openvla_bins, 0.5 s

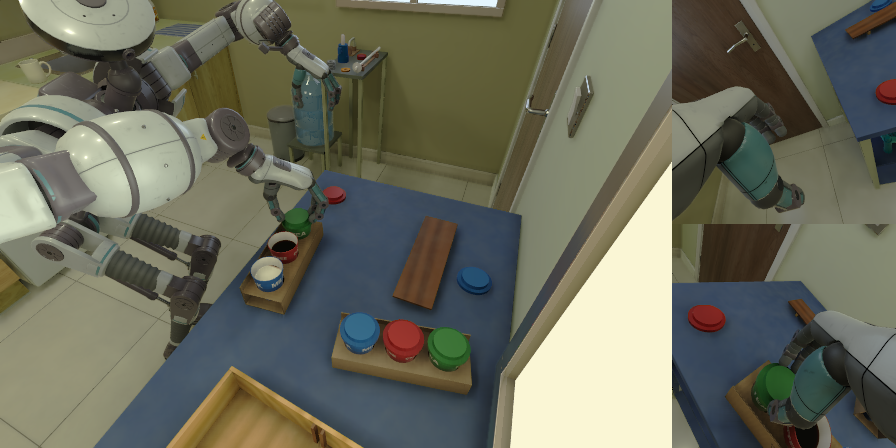R -93 -26 820, 4 73 68, 99 -10 5, 53, tips 21 21 153, 30 94 154, 6 95 155. L -65 -385 1119, 3 74 68, -98 -10 16, 80, tips 21 -7 153, 30 -108 155, 6 -108 154. Camera 631, -3 -74 -67

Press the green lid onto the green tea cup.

128 128 128 128 128 128 123 128 124 128 128 131 128 128 132 129 128 128 128 128 128 128 173 128 128 128 128 128 128 128 128 128
